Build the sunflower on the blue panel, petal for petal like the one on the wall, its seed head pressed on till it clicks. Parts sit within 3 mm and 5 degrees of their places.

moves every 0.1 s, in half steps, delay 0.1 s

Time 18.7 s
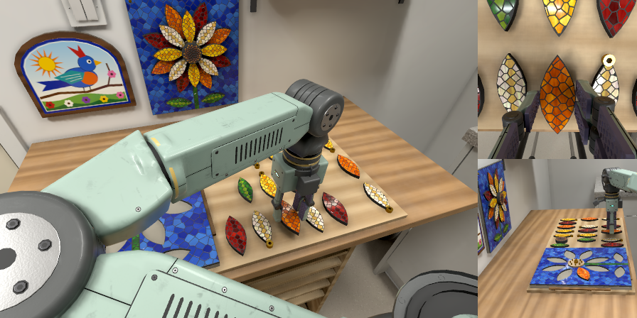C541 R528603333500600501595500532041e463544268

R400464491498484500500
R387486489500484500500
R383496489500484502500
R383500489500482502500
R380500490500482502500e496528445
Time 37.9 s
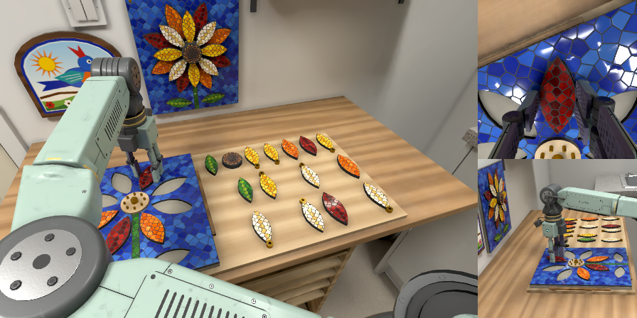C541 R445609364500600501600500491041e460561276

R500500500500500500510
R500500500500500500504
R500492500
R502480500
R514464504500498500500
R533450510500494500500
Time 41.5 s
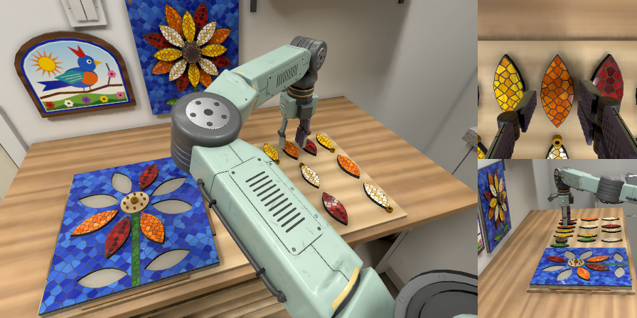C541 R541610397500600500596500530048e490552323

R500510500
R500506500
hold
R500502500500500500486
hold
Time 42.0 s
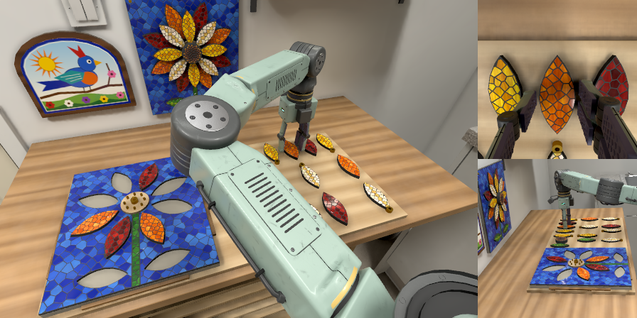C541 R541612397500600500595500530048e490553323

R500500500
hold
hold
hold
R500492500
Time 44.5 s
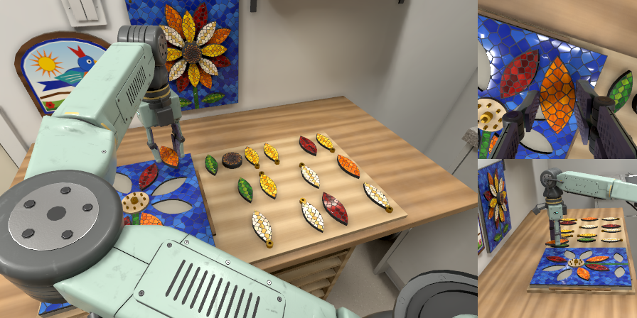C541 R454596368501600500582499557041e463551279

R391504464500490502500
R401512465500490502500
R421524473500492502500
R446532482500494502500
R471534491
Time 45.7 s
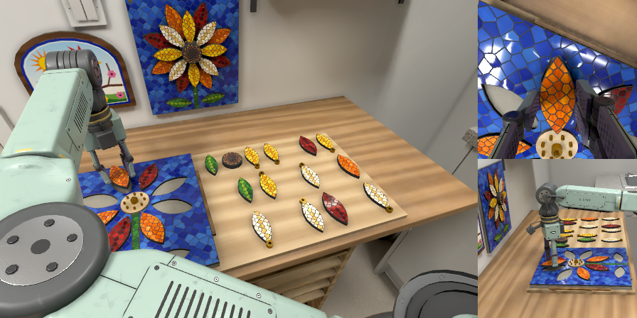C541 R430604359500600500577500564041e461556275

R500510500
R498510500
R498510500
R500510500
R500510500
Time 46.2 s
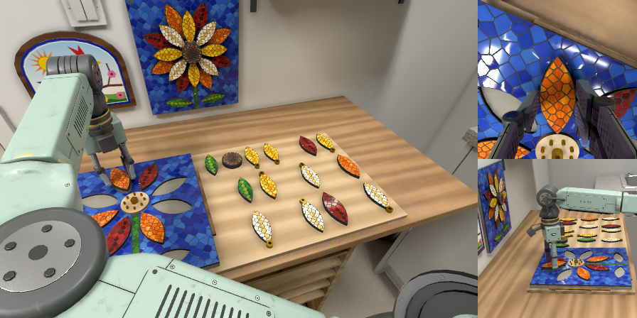C541 R430607359500600501577500564041e460557275

R500508500
R500506500
R500504500
hold
R500502500
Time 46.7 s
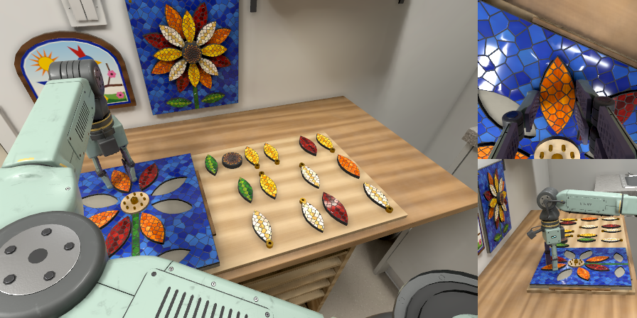C541 R430608359500600501577500564041e460558274

hold
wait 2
R500500500500500500510
R500500500500500500504
R500496500
R500488500
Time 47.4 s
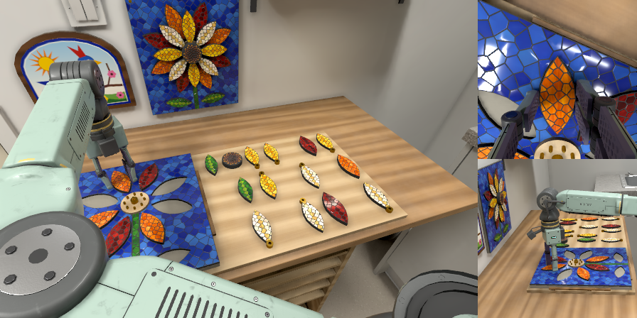C541 R430609359500600501577500564044e460558274

R500478500
R502468500
R520462498500504500500
R553458498500510500500
R583466495500514500505
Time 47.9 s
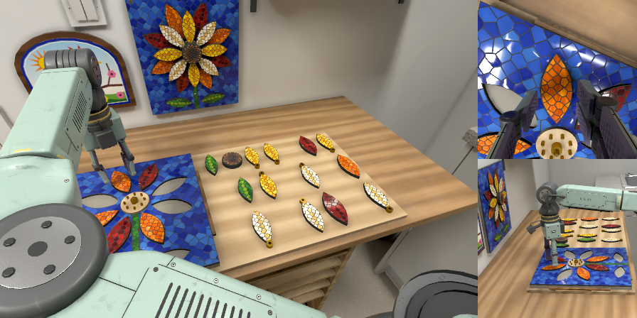C541 R432602359500600501578500562045e461553273

R605480496500514500500
R615494495498516500500
R621500496498516500500e500496486
R621500496498516498495
R619502495500516498500
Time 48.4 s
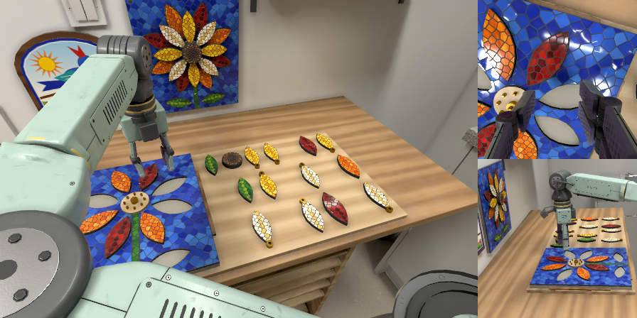C541 R460598358498600501586501551050e461550268

R621502496500518498500
R621502496498516498500
R621502496498516498500
R617504495498516498500
R607512496500516498500
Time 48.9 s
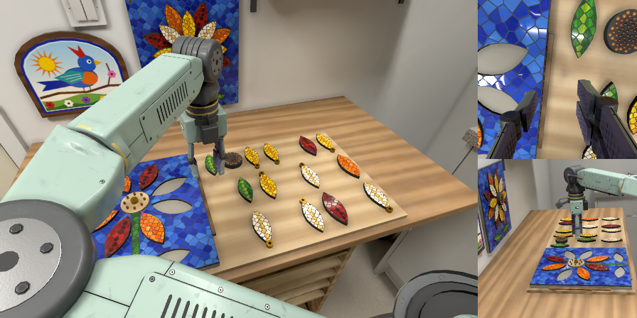C541 R490598357499600500592501538045e463547272

R589528498500514498500
R561538499500510498500
R530536499
R512524499
hold
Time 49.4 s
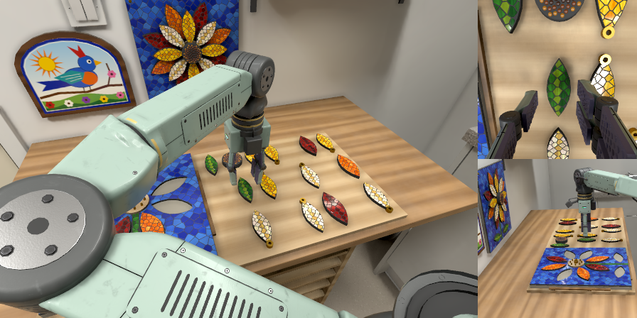C541 R507605356499600500595501530045e464549277

hold
R500500500
hold
R500504500
R500510500
R500516500
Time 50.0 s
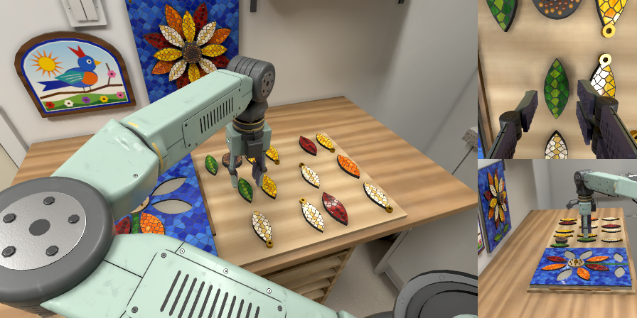C541 R507606356500600500595500530045e463549277

R500520500
R500520500
R498518500
R498514500
hold
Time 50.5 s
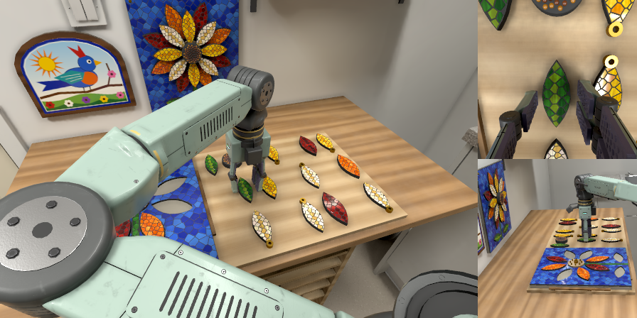C541 R507611356500600500595500530045e463551278

R500502500
R500500500500500500481
hold
hold
hold
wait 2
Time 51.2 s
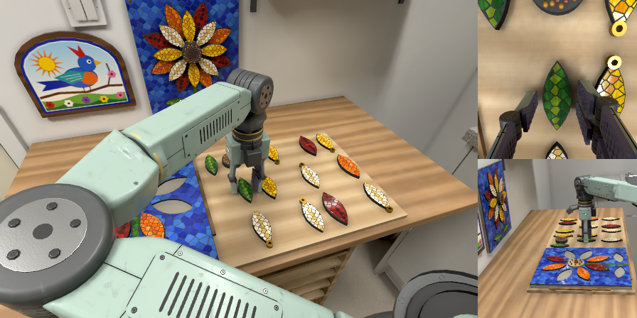C541 R507612356500600500595500530043e463551277

hold
hold
R500498500
R500486500
R500470500500498500504
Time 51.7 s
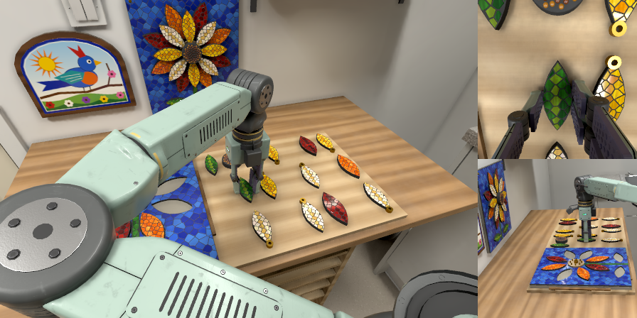C541 R507611356500600500595500530033e463551277

R494452495500488500500
R485440486500476500500
R467444472500468500500
R452458458498464500500
R439476449498462500500
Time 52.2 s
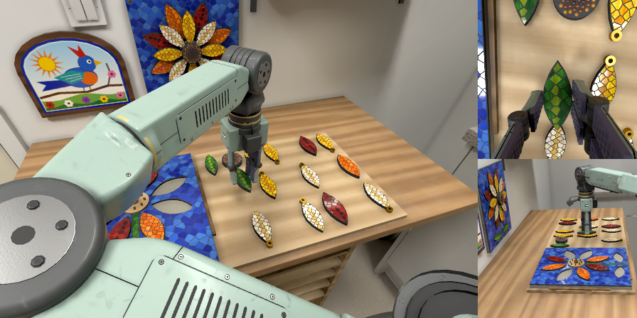C541 R502599352500600501589500546033e464544269

R438488447500462500500
R436498444500462500500
R434500444500462500500
R434500444498462500500e502506428
R436500444498464500500
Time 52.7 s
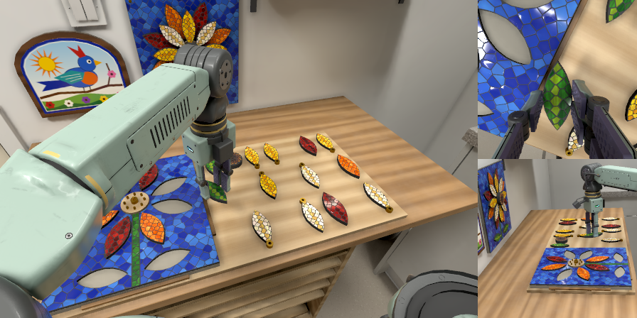C541 R486597338500600501568499573033e464544249

R434500444500462500500
R434500442500462500500
R436500444498462500500
R436500444498464500500
R434500444500462502500
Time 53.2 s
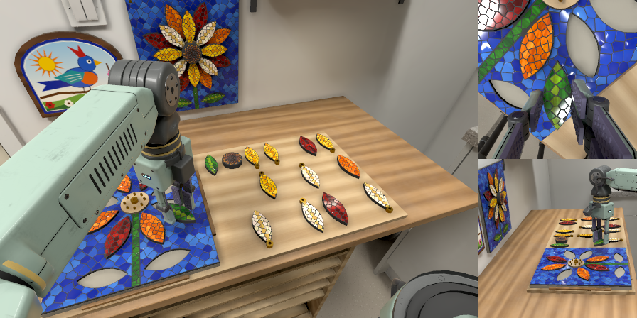C541 R469597324501600500540500592033e467544232

R434500442500462502500
R436500444500464500500
R434502444498462500500
R436506444498462500500
R437510449500464502500
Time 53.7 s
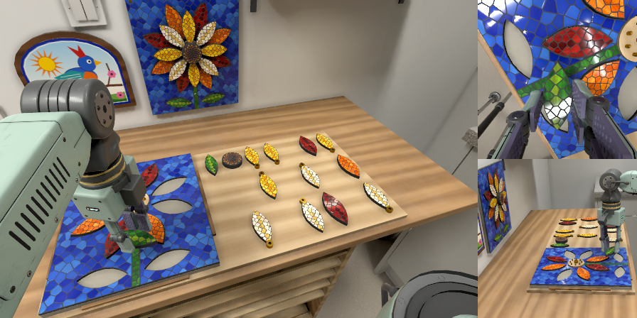C541 R452597309501600500507500600033e472545220

R449520456500468502500
R461528467500474500500
R478530481500484500500
R489526491500492500500
R498516498
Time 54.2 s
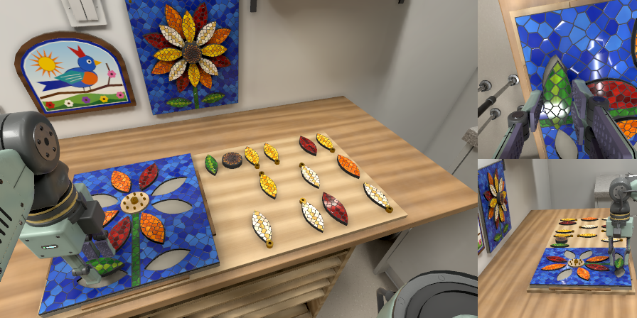C541 R442603300501600500484500599033e473547215

hold
hold
hold
R500502500
R498506500500498500500
R498510500502498500500
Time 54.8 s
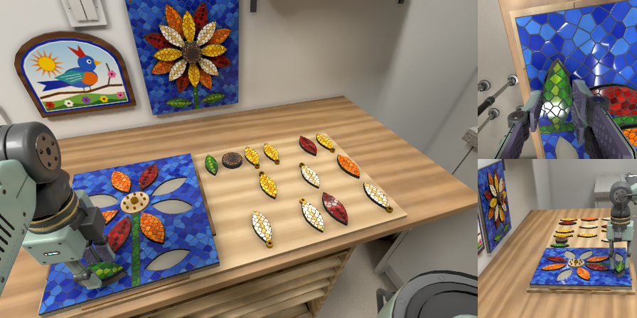C541 R442605300500600500484500599033e473548215

R500510500
R500510498
R500510500
R500510500
R502508500
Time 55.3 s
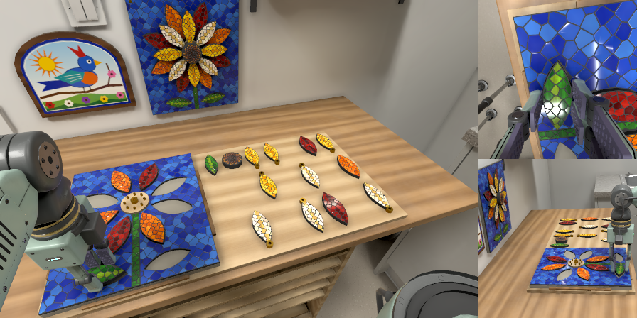C541 R442607300500600501483499599033e473549215

hold
R500504500
hold
hold
hold
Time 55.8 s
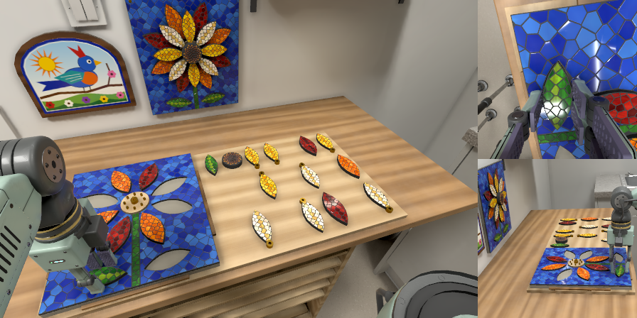C541 R442609300500600501483499599033e473549214

R500500500500500500510
R500500500500500500504
R500498500
R500484500
R504468502500504500500
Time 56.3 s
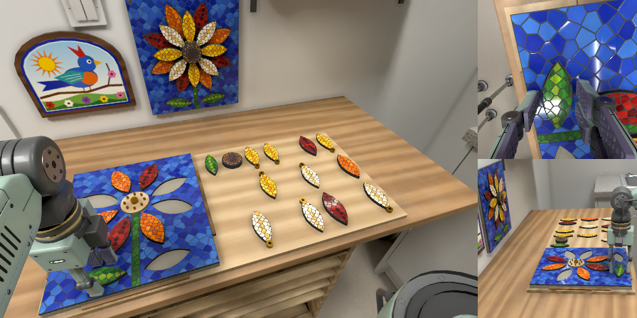C541 R442608300500600501483499599043e473549215

R529454509500516502500
R558450521500526500511e503484506
R585464530500534500500
R601482536498536500500
R612494541498538500500
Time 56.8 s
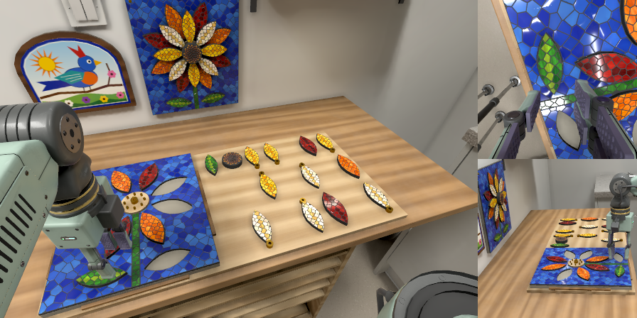C541 R455598305500600501503499600045e474545217

R610498541500538500500
R614502541500538498500e473516539
R610502539500536498500e464530550
R610502539500538498500e467518563
R608500538500536498500e476498570
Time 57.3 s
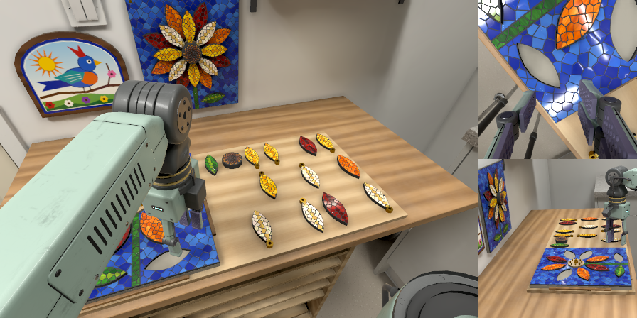C541 R483598315499600501535500594049e467547228

R610500539500538498500
R608500538500536500500
R612500541500538500500e477508610
R610500541500536498500e480516621
R610502541500538498500e494502622
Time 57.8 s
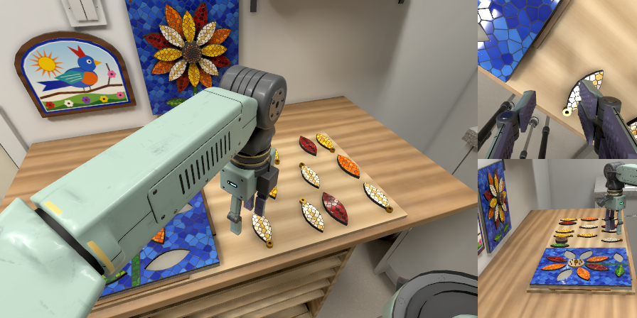C541 R512598325499600501564500577049e463546253

R610500541500538498500e510486622
R610500539500536498500e515508635
R612500541500536498500e526510642
R610504541500538498500e541500634
R604506538500536500500e547494618
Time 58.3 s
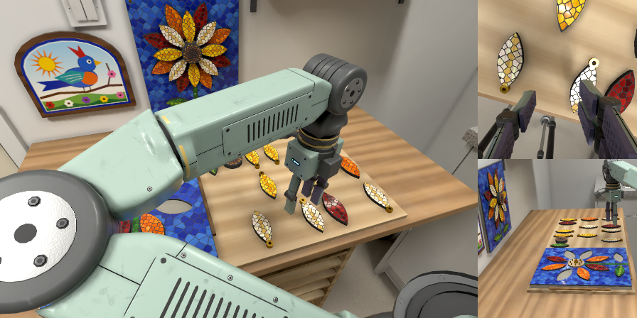C541 R540598335500600500586500552049e468544287

R589520532500532498500e542524609
R571532526500528498500e534542592
R541536515500518498500e518538554
R519530506
R504518502
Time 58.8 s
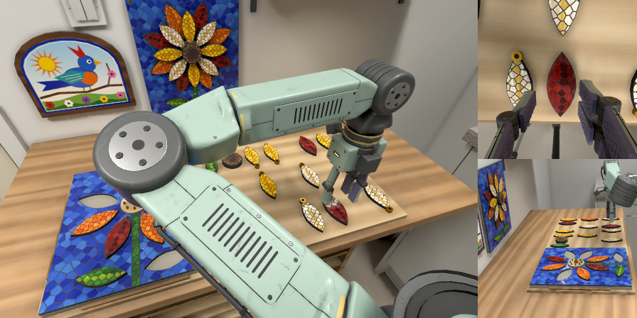C541 R558604342500600499595500530049e476550307

hold
hold
hold
R500506500
R502514502
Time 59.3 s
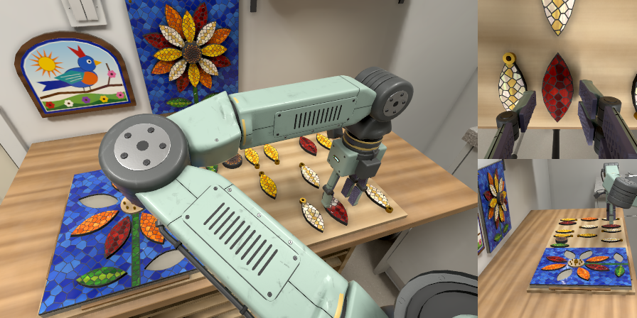C541 R559606342500600500595500530049e476551306

R502520502
R500520500
R500518500
R500514500
R500510500
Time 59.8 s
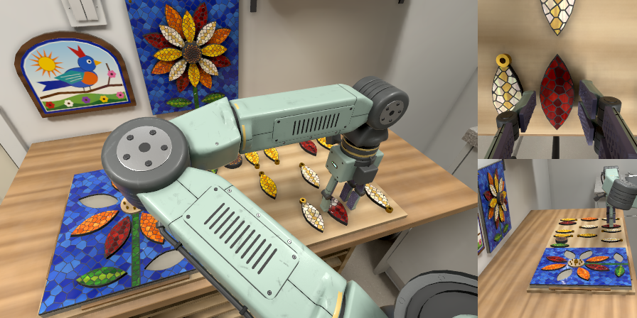C541 R559611342500600500595500530049e476553307

R500506500
hold
hold
R500500500500500500485
hold
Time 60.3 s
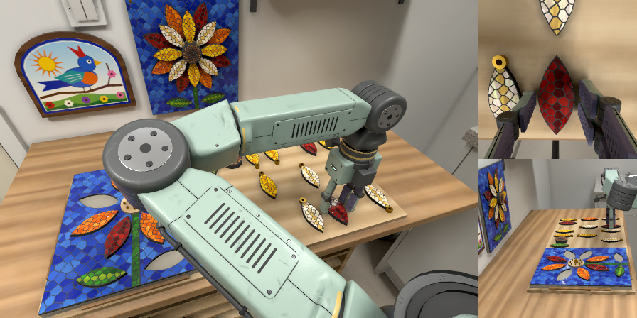C541 R559612342500600500595500530049e476553307

hold
hold
hold
hold
R498498500500500500504
R500486500
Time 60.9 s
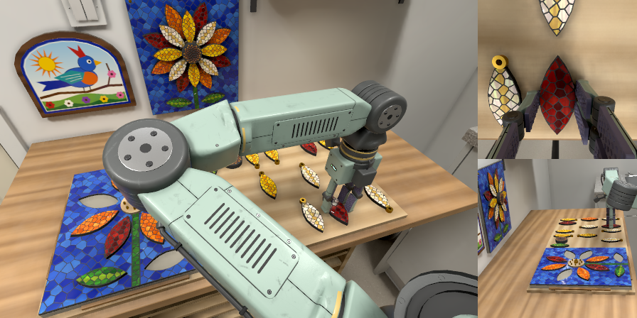C541 R559612342500600500595500530041e475553307

R498468500
R486444500500488500500
R466430500500476500500
R434440499500468500500
R406464497500464500500e459500421
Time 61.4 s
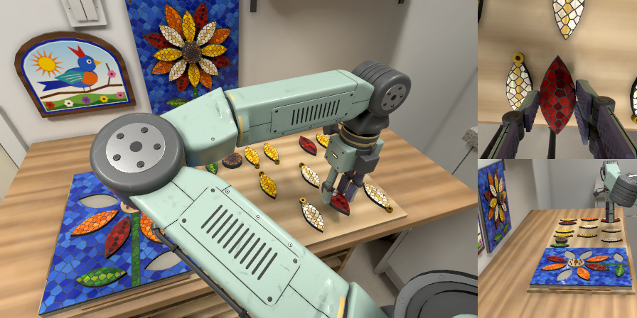C541 R554600342500600500592500540041e473547299

R387484499500460500500
R385496499500460500500
R385500499500462502500
R385500499500462502500
R385500499500462502500
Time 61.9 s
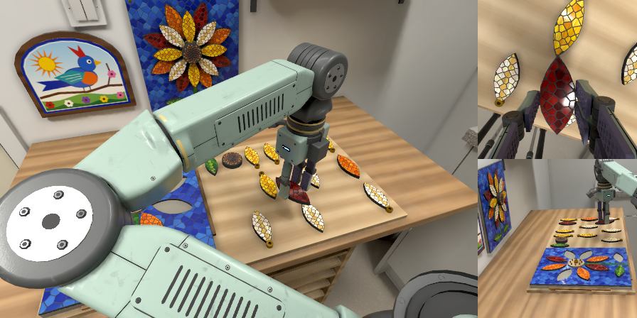C541 R526597342501600500573499569041e462551276

R386500497500462502500e484516430
R385500499500462502500
R387500499500462502500
R383500499500460502500
R385500499500462500500
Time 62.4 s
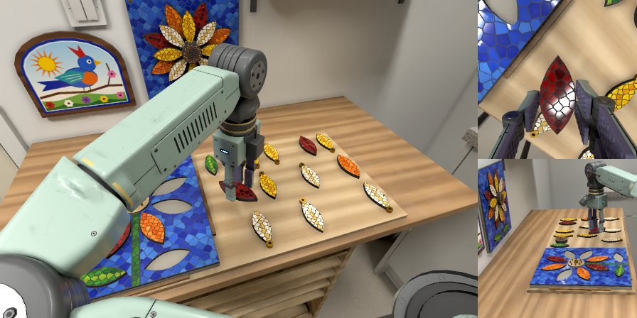C541 R496597341500600500545500589041e460554259

R387502499500462500500
R389508500500462502500
R405520499500466502500
R430530500500474502500
R458534499500484502500
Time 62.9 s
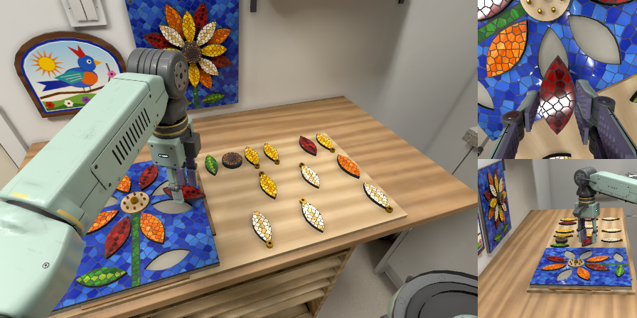C541 R469599341501600500514500599041e459556253

R482528500502492502500
R498516502
hold
hold
hold
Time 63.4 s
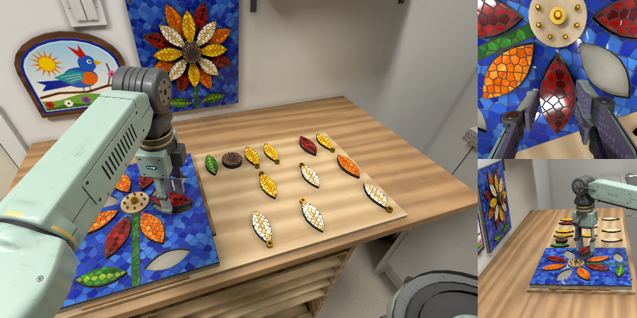C541 R465604341500600500509500600041e459558252

R500502500e498508500
R500506500500498498500
R500510500502498498500
R498510500
R498510498
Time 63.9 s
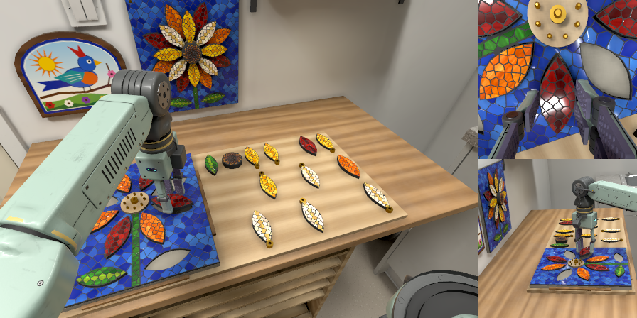C541 R465606341501600501508499600041e458560251

R500510500500500498500
R500510500
R500508500
R500506500
R500504500
